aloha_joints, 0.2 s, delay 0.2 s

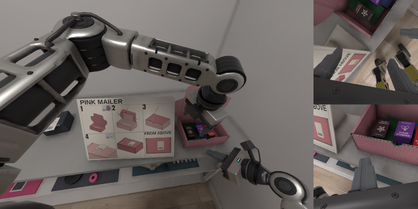R joints -23 17 10 128 59 -66 -48, 352 -177 92, 55 61 -57, 74 -67 0, 0. L joints 105 -1 -100 94 94 -83 41, 385 -79 238, 19 5 -98, -78 -60 -18, 84. Torso joints 464. Base. Head 10 42. Camera 122 14 544, 73 13 -67, 17 -98 0
[1.830, -0.024, -1.738, 1.633, 1.635, -1.447, 0.724, 0.76, -0.405, 0.300, 0.170, 2.241, 1.036, -1.157, -0.831, 0.00, 0.464, 0.000, 0.000, 0.000, 0.175, 0.733]

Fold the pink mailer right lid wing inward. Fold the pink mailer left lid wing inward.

[1.813, -0.018, -1.738, 1.535, 1.641, -1.460, 0.599, 0.85, -0.205, 0.351, 0.085, 2.232, 0.804, -1.246, -0.711, 0.33, 0.464, 0.000, 0.000, 0.000, 0.173, 0.732]
